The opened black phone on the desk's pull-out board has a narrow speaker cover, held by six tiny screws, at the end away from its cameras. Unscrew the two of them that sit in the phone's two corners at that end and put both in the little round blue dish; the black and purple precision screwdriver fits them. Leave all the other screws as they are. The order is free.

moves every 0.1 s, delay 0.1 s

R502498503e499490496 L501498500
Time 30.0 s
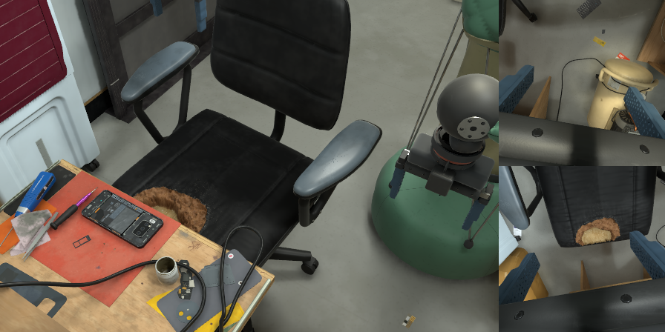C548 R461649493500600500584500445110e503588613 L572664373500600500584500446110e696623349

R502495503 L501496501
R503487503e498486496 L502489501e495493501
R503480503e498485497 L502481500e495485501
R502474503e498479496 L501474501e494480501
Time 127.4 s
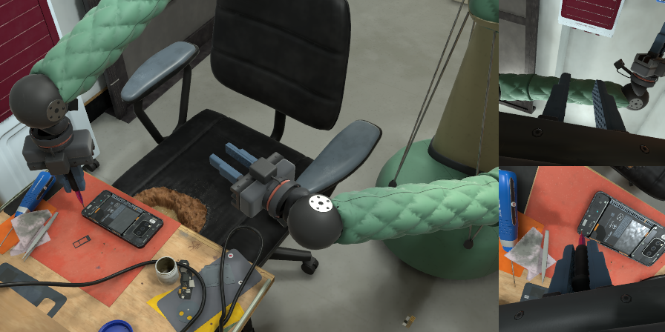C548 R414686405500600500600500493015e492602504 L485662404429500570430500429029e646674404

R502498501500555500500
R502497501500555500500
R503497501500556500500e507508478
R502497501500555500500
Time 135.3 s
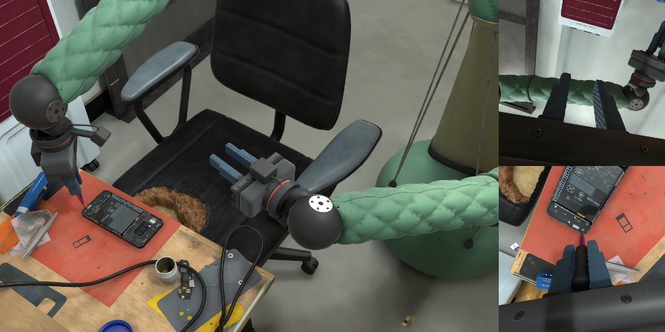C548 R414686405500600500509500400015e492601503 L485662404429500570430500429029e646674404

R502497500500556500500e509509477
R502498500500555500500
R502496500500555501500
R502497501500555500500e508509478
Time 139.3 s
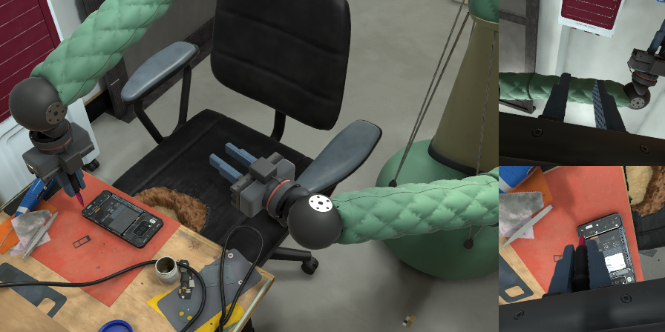C548 R414687405501600500556500583015e493604502 L485662404429500570430500429029e646673404

R502500501500444500500
R502500501500445500500
R502500501500444500500e509511479
R502500501500447500500
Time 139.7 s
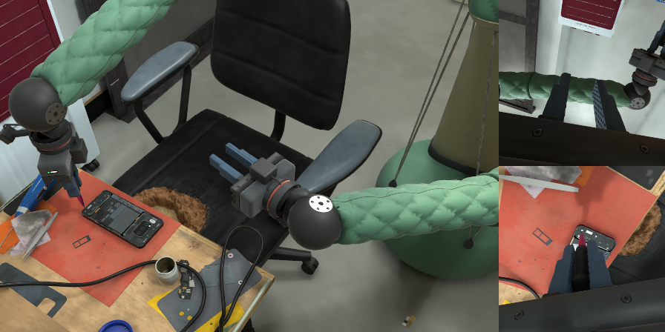C548 R414687405500600500480500598015e493605502 L485662404429500570430500429029e646674404

R502500501500466500500
hold
R502497502
R502493502500500501500
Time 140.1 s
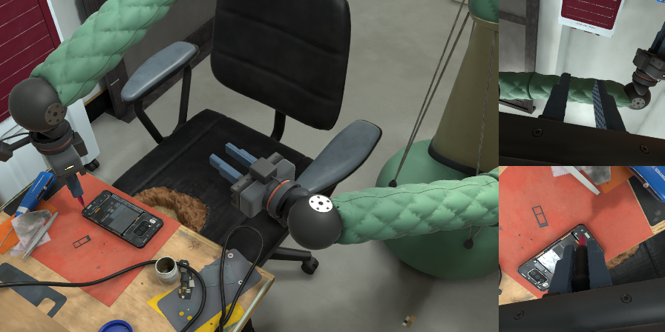C548 R414687405501600500443500582015e493605502 L485662404429500570430500429029e646674404

R502489501
R502486501
R502489501
hold
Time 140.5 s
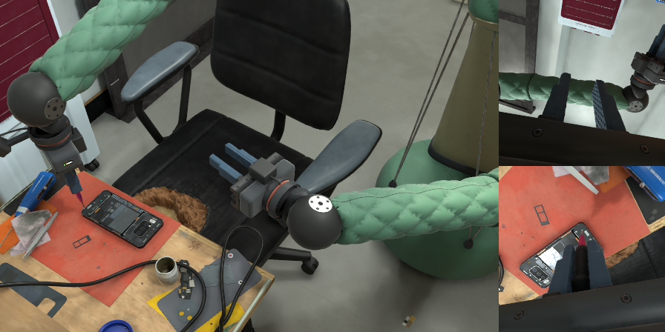C548 R414684405500600500443500582015e492603504 L485662404429500570430500429029e646674403

hold
hold
R502493501
R503488499
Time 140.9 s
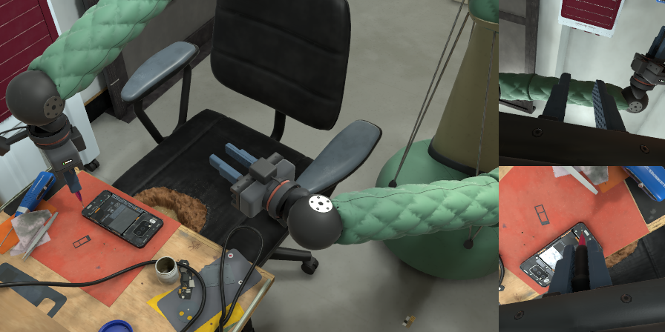C548 R414684405500600500443500582015e492603504 L485662404429500570430500429029e646674403

R507480492498503501500
R511475483497507502500
R517475474495511502500e507493479
R524480466494514503500e507496477
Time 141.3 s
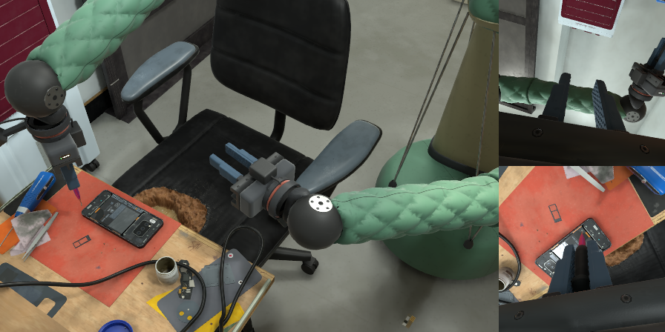C548 R416676400498600497449502586015e491600505 L485662404429500570430500429029e646674403

R529484462493515503500e507501479
R533490462493516503500e507504480
R535495464493516502500e507506480
R536497465492515502500e507505482
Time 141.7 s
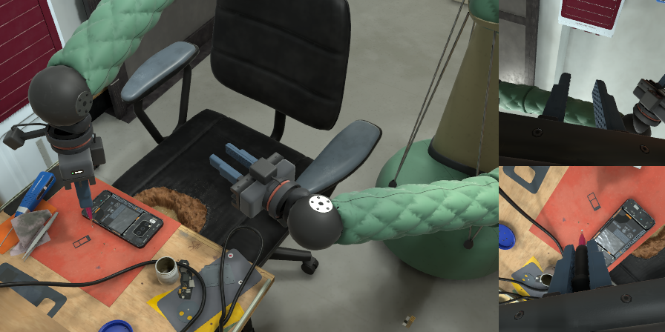C548 R430672382492599487472510596015e492596502 L485662404429500570430500429029e646674403

R536498464492515502500e508507479
R538498462491516501500e509507476
R536501462491516501500e510510472
R528500463491515501500e512509472
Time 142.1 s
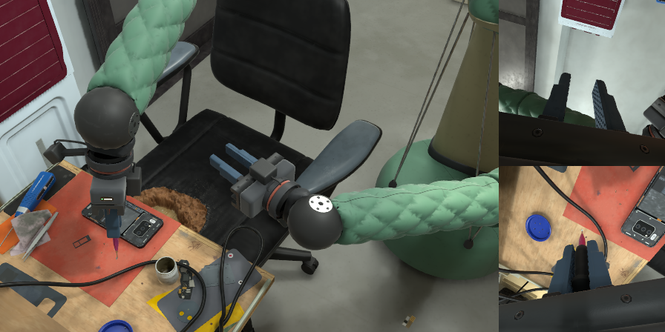C548 R444672368487597479491520598015e493595499 L485662404429500570430500429029e646674404

R517506462491515500500e516517463
R504510462491515500500e520521458
R493515463490515500500e523524454
R487518469491513500500
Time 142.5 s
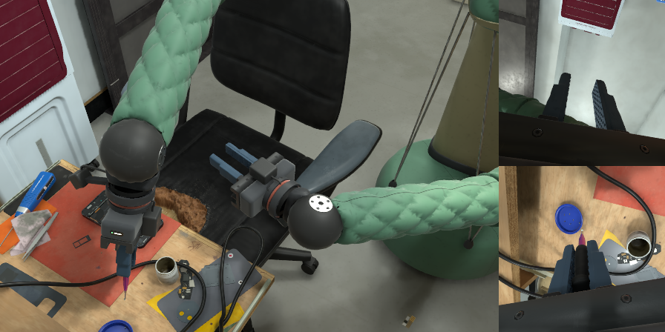C548 R449676351481594470513532594015e498598489 L485662404429500570430500429029e646673404

R489517480493510500500
R495515492495507500500
R500508502
R503504505
